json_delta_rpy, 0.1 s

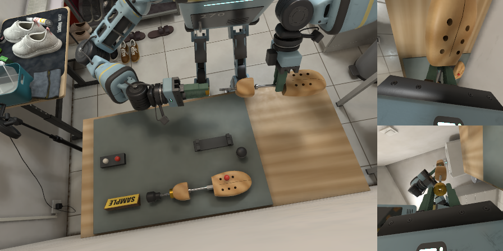R 452 -100 183, 0 100 2, -3 2 -100, 30. L 455 120 181, 43 0 -91, 91 0 43, 15. Base. Camera 793 -101 787, -35 -8 -93, 4 99 -10

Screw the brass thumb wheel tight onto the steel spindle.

{"right": {"position": {"x": -0.2, "y": 0.7, "z": -0.4}, "grip": 0.01}, "left": {"grip": 0.00}}
